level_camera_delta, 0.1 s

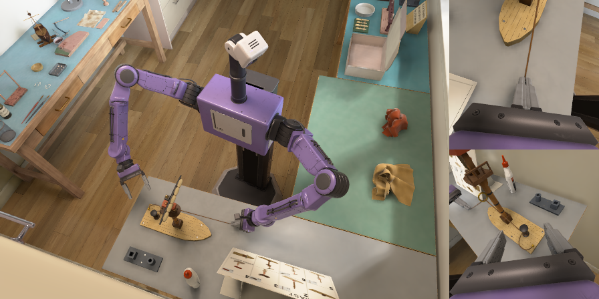R -476 1199 537, 37 58 -73, -89 1 -45, 80. L -49 1343 424, -64 76 9, 14 0 99, 1. Base. Camera 1380, -6 85 53, 100 7 0

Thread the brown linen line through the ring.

R500500500500500500500 L506514499500500500499 B500500500
